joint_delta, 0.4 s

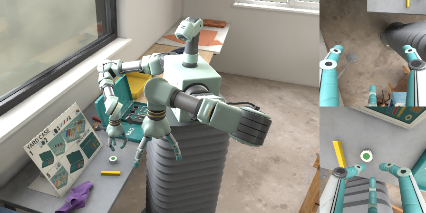R joints 76 34 -112 123 -142 86 26, 349 -131 95, -1 0 -100, -71 -70 0, 37, tips 0 -27 147, 23 13 147, -23 13 147. L joints 2 111 23 134 -95 112 -78, 269 364 447, 0 0 -100, 0 -100 0, 142, tips 0 82 147, 71 -41 147, -71 -41 147. Torso joints 492. Base. Camera 470 1083 1079, -24 -82 -52, -97 26 4

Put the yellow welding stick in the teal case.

R515321480330579446253499i500499500m500500500 L500500501501501500502500 B500500500
